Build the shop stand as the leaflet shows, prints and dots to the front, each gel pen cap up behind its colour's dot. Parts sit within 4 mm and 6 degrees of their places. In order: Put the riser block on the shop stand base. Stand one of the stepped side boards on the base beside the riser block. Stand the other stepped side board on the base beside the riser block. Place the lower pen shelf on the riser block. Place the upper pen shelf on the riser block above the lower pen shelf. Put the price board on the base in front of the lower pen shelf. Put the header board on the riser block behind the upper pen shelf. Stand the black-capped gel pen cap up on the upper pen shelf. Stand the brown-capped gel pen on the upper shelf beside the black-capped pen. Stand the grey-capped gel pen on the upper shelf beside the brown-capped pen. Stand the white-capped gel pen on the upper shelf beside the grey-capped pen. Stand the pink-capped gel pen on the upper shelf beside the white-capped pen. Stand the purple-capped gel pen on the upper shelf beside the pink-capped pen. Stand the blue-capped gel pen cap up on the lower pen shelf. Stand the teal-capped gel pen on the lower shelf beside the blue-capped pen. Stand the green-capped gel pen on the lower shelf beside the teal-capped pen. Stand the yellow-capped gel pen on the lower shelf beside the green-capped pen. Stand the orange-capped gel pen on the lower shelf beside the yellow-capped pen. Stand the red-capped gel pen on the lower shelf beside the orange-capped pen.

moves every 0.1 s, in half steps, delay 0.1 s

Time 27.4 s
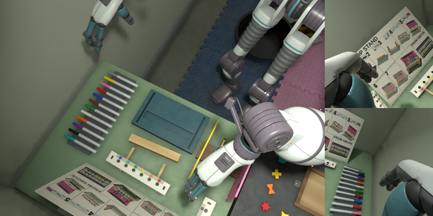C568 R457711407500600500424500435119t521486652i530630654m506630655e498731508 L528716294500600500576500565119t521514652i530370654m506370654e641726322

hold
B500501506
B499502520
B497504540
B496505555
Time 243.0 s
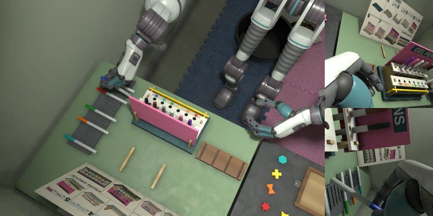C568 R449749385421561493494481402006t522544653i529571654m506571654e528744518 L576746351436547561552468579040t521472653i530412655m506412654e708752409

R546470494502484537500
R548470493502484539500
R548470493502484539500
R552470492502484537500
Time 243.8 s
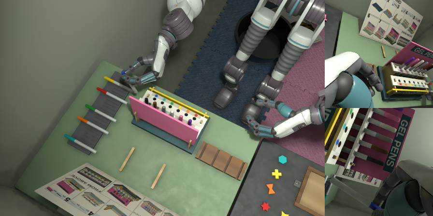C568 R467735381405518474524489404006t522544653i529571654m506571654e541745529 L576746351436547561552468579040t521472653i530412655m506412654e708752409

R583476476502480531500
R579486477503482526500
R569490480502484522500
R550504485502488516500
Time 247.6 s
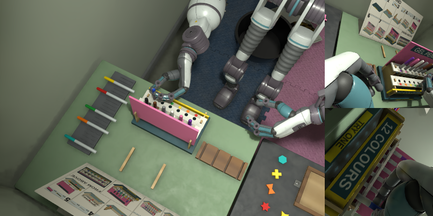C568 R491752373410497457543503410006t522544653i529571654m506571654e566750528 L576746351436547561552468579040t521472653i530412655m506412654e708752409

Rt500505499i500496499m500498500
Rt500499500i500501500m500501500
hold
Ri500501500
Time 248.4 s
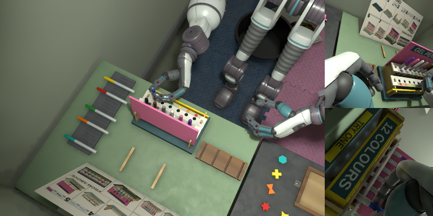C568 R491752373410497457543503410013t521541653i529574654m506574654e565750528 L576746351436547561552468579040t521472653i530412655m506412654e708752409

R502500501t500497500i500503500
R510498506
R522496511
R533490516
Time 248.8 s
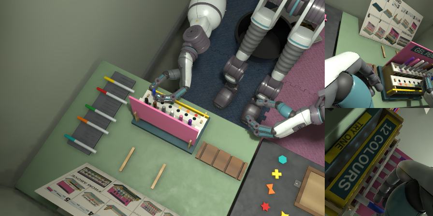C568 R492752374410497457543503410022t521536653i529579654m506579655e566750528 L576746351436547561552468579040t521472653i530412655m506412654e708752409

R536484517499502498500
R519474507498504492500
R497466495499504488500
R471452485499506482500
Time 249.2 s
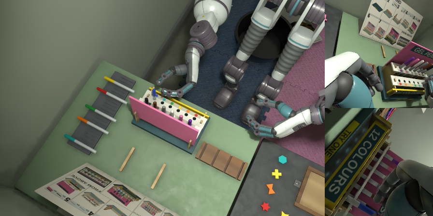C568 R497748376409500458542501409022t521536653i529579654m506579655e570748531 L576746351436547561552468579040t521472653i530412655m506412654e708752409

R455438477498510476500
R442424470496512470500
R439414465497512466500
R435414459497512464500
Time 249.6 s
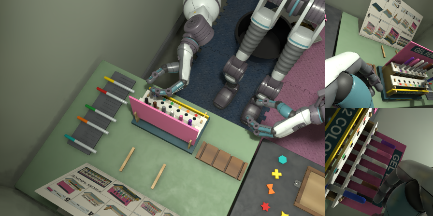C568 R487735372408515465534492406022t521536653i529579654m506579655e550748527 L576746351436547561552468579040t521472653i530412655m506412654e707752409

R432420454496512462500
R432432446496510460500
R432440439494510460500
R433452435492508461500
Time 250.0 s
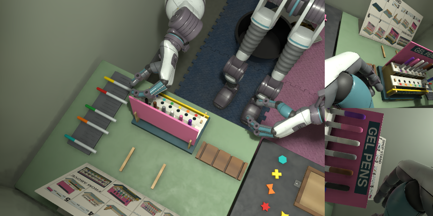C568 R474721362412538471524481405022t521536653i529579654m506579655e526747509 L576746351436547561552468579040t521472653i530412655m506412654e708752409

R434458433492508461500
R435466428490506461500
R436472424490506461500
R438482421488506462500e474488393
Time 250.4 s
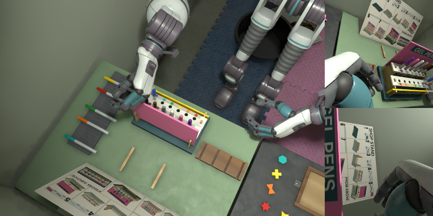C568 R461714348424559472512470405022t521536653i529579654m506579655e514746487 L576746351436547561552468579040t521472653i530412655m506412654e708752409

R438486421488506462500e481486396
R438496423488506462500e485484405
R439504427488506462500e487482412
R441520435488506462500e495484425
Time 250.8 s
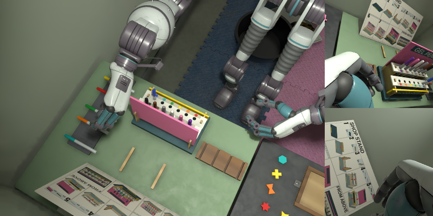C568 R451712334439573470500462407022t521536653i529579654m506579655e509743466 L576746351436547561552468579040t521472653i530412655m506412654e707752409

R443534443488506462500e501488435
R446552452488508464500e508494450
R449574464488510464500
R458596482491512467500
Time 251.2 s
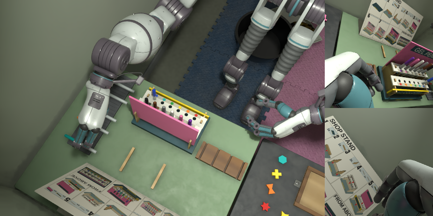C568 R439721321462586466483457411022t521536653i529579654m506579655e508739452 L576746351436547561552468579040t521472653i530412655m506412654e708752409

R465606499493512473500
R474616511494510477500
R477618516494510479500
R482612517496510478500e530520511
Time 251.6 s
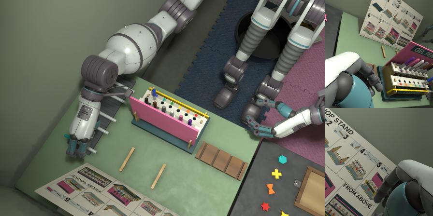C568 R433742320477590464468458415022t521536653i529579654m506579655e512742450 L576746351436547561552468579040t521472653i530412655m506412654e708752409

R487600514496510478500e528516503
R494584508496508478500e522512498
R501568502495508481500
R502556499494506479500
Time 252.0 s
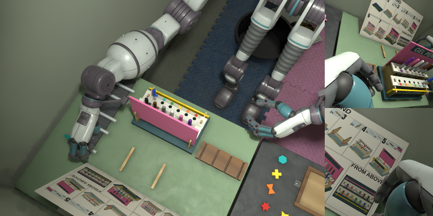C568 R432761322489592462456461419022t521536653i529579654m506579655e517745452 L576746351436547561552468579040t521472653i530412655m506412654e708752409

R505550497496506478500
R507538496497506480500
R507528496496504486500
R504516499498502492500
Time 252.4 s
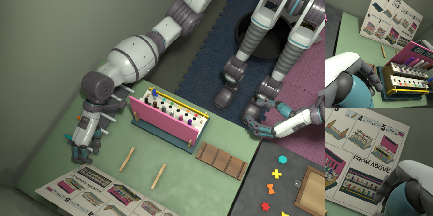C568 R433770322500591459449465422022t521536653i529579654m506579655e519746450 L576746351436547561552468579040t521472653i530412655m506412654e708752409

hold
hold
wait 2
R503512497
R505524495
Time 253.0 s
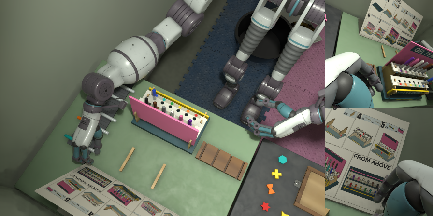C568 R434772321503591459447466422022t521536653i529579654m506579655e519746449 L576746351436547561552468579040t521472653i530412655m506412654e708752409

R503528497
R495520503
R482510511
R469504516
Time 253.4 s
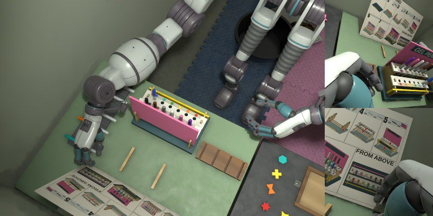C568 R434776321503591459447466422022t521536653i529579654m506579655e520746449 L576746351436547561552468579040t521472653i530412655m506412654e708752409

R462500520
R464500520
R467500517
R473500515
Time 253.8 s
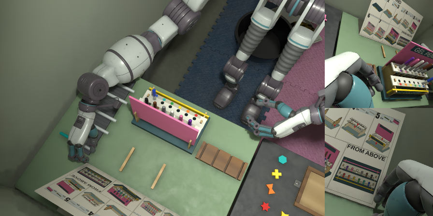C568 R428777325503591459447466422022t521536653i529579654m506579655e516744451 L576746351436547561552468579040t521472653i530412655m506412654e708752409

R482498511
R491494505
R491480505502500499500
R486472510504500501500
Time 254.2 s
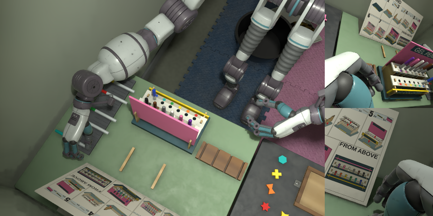C568 R424776327503591458447466422022t521536653i529579654m506579655e513743452 L576746351436547561552468579040t521472653i530412655m506412654e708752409

R472474518511498503500
R462490527520498505500
R447500535529498507500e457468493
R440506541535498507500
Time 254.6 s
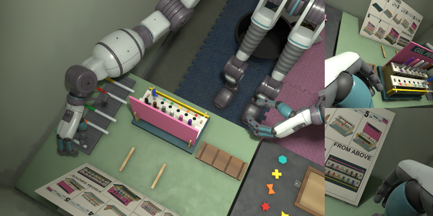C568 R420772330502593463448470420022t521536653i529579654m506579655e508740452 L576746351436547561552468579040t521472653i530412655m506412654e708752409

R437506542537498507500
R439508543537498507500
R446510539531498508500
R456510530525498508500
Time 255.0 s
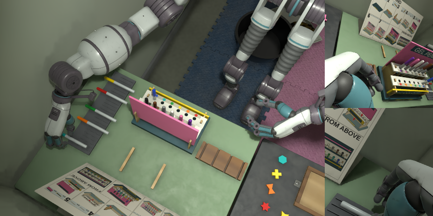C568 R406774340497599489450489414022t521536653i529579654m506579655e498731450 L576746351436547561552468579040t521472653i530412655m506412654e708752409

R472518520518498504500
R483524513511500503500
R493528504
R498526501
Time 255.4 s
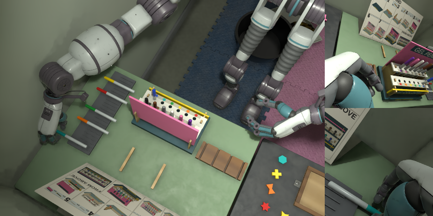C568 R399777346494600502451499413022t521536653i529579654m506579655e493727448 L576746351436547561552468579040t521472653i530412655m506412654e708752409

R500514500
hold
hold
hold
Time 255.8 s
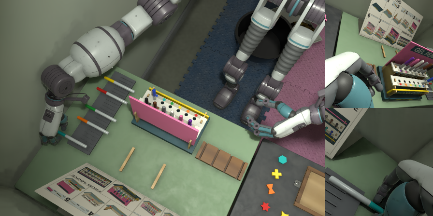C568 R399781346493600503451499413022t521536653i529579654m506579655e494727448 L576746351436547561552468579040t521472653i530412655m506412654e708752409

R500502500t500502500i500497500m500496500
R499502498500498500500t500504500i500495500m500495500
Rm500495500
Rt500503501i500495500m500495500
Rt500503501i500495500m500495500
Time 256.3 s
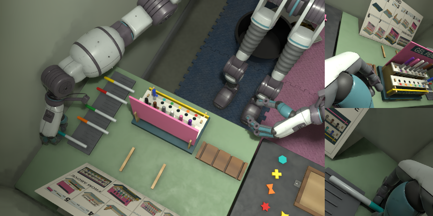C568 R399781345493600503452499412015t521540653i529575655m506575655e493727448 L576746351436547561552468579040t521472653i530412655m506412654e708752409

Rt500504500i500495500m500495500
Rt500501500i500495500m500494500
Rt500507498i500497499m500498499
Rt501516495i500492496m500497497
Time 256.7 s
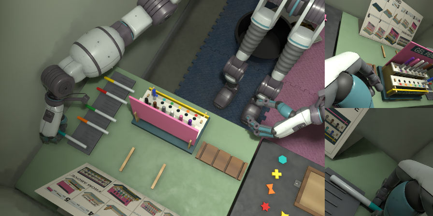C568 R399781346493600503452499412009t521541654i529570655m506569655e493727448 L576746351436547561552468579040t521472653i530412655m506412654e708752409

R500500500t502525491i500488494m500495496
R500492500t503524491i500486494m501493496
R500482500
R501468502m501492496
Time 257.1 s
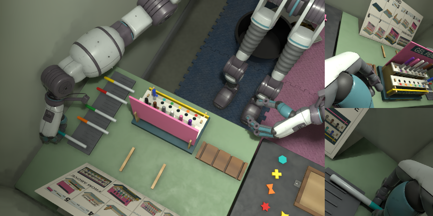C568 R399781346493600503452499412006t521543653i530570654m506570654e493727448 L576746351436547561552468579040t521472653i530412655m506412654e708752409

R503458503501498502500t502522492
R511446510502496506500
R523438517503494512500
R534426526505492517500
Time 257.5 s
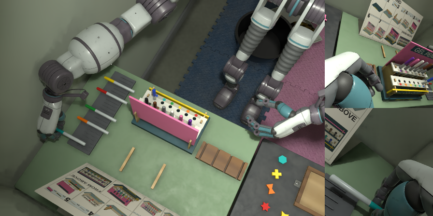C568 R399774346492600503453499412006t522544653i531570654m507570654e493727450 L576746351436547561552468579040t521472653i530412655m506412654e708752409

R542414534506488523500
R546404540505488528500
R548402539505486528500
R552404538505486528500e501508560
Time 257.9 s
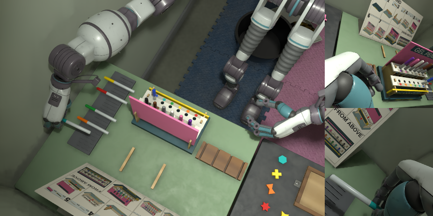C568 R407756353475597505460494409006t522544653i531570654m507570654e494731463 L576746351436547561552468579040t521472653i530412655m506412654e708752409

R553404536507486527500
R560408532505486528500
R563406529503484528500
R570410523503482526500
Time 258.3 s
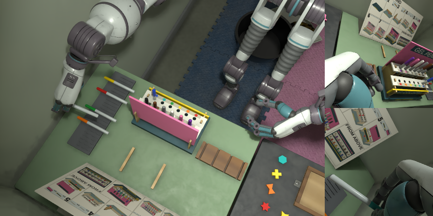C568 R416736360455589505470490405006t522544653i531570654m507570654e494732476 L576746351436547561552468579040t521472653i530412655m506412654e708752409

R574410520501482527500
R578416512501480527500
R583420507499480527500
R587424502499478527500
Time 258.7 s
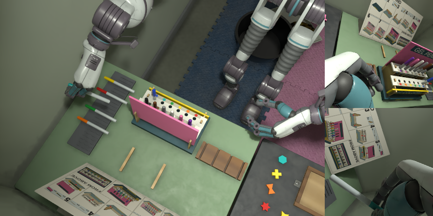C568 R430717364439579499484486402006t522544653i531570654m507570654e493731486 L576746351436547561552468579040t521472653i530412655m506412654e708752409

R593432500497478528500
R597444499498478530500e507504525
R598460501498478532500
R596480501497478534500
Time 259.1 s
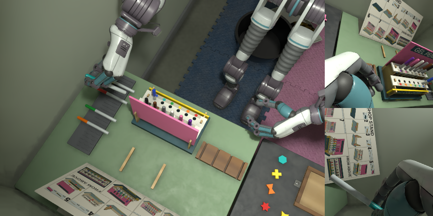C568 R448703364425565487502484401006t522544653i531570654m507570654e493730492 L576746351436547561552468579040t521472653i530412655m506412654e708752409

R590500505497480534500
R587522508499482535500
R584534511499484535500
R580552512498484538500
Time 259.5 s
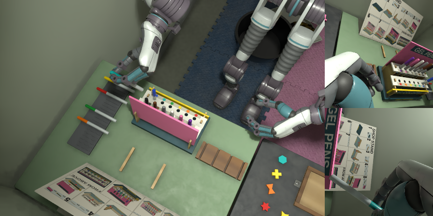C568 R466701364414545476520485403006t522544653i531570654m507570654e499733501 L576746351436547561552468579040t521472653i530412655m506412654e708752409

R578562514498484538500t503522492i499485494
R574572515498486538500
R573574516498488538500
R566576516500488537500
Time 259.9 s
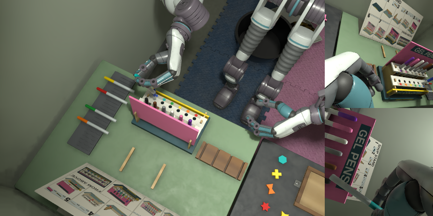C568 R482711366408521466533491406006t522544653i531570654m507570654e513738515 L576746351436547561552468579040t521472653i530412655m506412654e708752409

R561570513500488533500
R546562510499490527500
R535554507499494521500
R524548506499496513500
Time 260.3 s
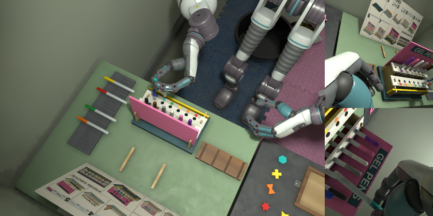C568 R494724368409500459541499409005t522544653i531569654m507570654e532743526 L576746351436547561552468579040t521472653i530412655m506412654e708752409

R516540504500496508500
R507534502
R500526500
R500514500
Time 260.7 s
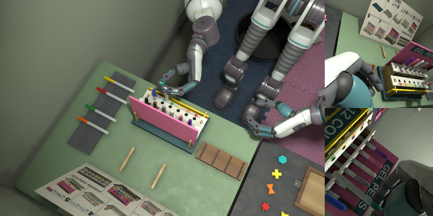C568 R498732369410494457543503410005t522544653i531569654m507570654e543745529 L576746351436547561552468579040t521472653i530412655m506412654e708752409

R500506500
hold
R500500500
hold
